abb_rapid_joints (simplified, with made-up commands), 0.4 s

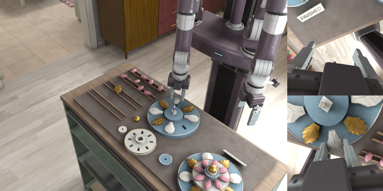R joints -36 30 44 92 0 14 3, 335 9 942, -1 0 -100, 54 -84 0, 40. L joints 31 15 27 124 1 13 -67, 294 327 1040, 0 0 -100, -58 -81 0, 94. Torso joints 850. Base. Camera 1132 648 1834, -51 -56 -66, -74 67 0
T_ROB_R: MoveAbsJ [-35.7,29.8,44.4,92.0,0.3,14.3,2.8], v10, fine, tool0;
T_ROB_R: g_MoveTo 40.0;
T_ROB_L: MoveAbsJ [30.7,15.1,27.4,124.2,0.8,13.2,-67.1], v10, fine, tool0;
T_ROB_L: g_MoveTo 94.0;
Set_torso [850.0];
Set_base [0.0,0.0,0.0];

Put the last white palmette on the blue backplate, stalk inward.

T_ROB_R: MoveAbsJ [-35.9,32.0,44.8,90.6,0.3,13.3,3.4], v30, fine, tool0;
T_ROB_R: g_MoveTo 35.2;
Set_base [-0.2,0.2,0.0];
